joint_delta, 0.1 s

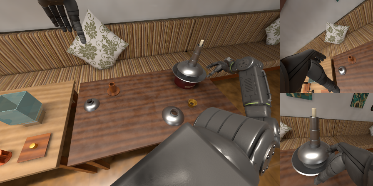R joints -31 48 67 82 71 -64 20, 301 -712 229, 48 29 -83, 53 -85 1, 77, tips 12 -6 105, 20 85 105, 5 84 105, -9 34 55, -18 33 50. L joints 151 -1 -116 82 -61 70 -108, 469 -92 544, 0 0 -100, -100 0 0, 81, tips 13 10 103, 18 -89 104, 3 -90 105, -11 -90 102, -24 -88 86. Torso joints 723. Camera 114 -48 668, 52 -37 -77, -58 -81 0

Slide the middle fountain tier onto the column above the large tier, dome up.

R457406519583555481412500t500500500i500499500m500499500r500500500l500500500 L500500500499500500500500
